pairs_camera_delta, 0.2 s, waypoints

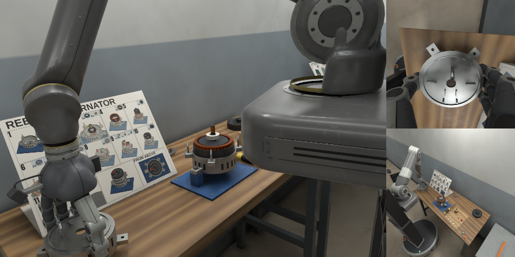R -228 216 597, 6 95 31, -73 -17 66, 130, tips 0 -76 177, 30 70 179, 0 77 178, -30 70 179. Base. Camera 433, -7 -95 -31

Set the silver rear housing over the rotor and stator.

position x=+37 y=-62 z=+21 rotation rx=-0.1 ry=+0.0 rz=-0.1 grip=-15 thumb thumb_x=+0 thumb_y=+24 thumb_z=+3 index index_x=+0 index_y=-11 index_z=+2 middle middle_x=+0 middle_y=-19 middle_z=+2 ring ring_x=+0 ring_y=-11 ring_z=+2 | base forward=+0 left=+0 turn_left=+0.0
